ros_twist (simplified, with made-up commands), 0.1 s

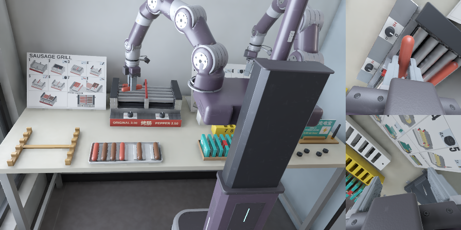R 494 -185 1101, 1 0 -100, 87 -50 1, 94. L 401 468 1014, 0 0 -100, 91 41 0, 21. Base. Camera -786 457 1610, 83 -16 -53, -12 -99 10

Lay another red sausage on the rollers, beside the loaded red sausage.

right_twist: {linear: {x: 0.000, y: 0.000, z: 0.000}, angular: {x: 0.00, y: 0.00, z: 0.00}}
right_gripper: {position: 0.094}
left_twist: {linear: {x: 0.181, y: 0.002, z: -0.002}, angular: {x: -0.01, y: 0.00, z: -0.73}}
left_gripper: {position: 0.018}
cmd_vel: {linear: {x: 0.000, y: 0.000}, angular: {z: 0.00}}
